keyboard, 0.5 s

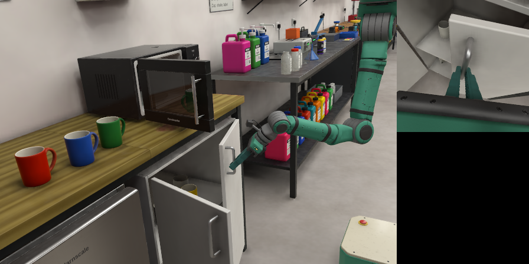R 96 652 1369, -68 71 17, 24 0 97, 12. Camera 1380, -3 33 94, 100 8 0

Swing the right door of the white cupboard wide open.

> d110 q2 j1 x12
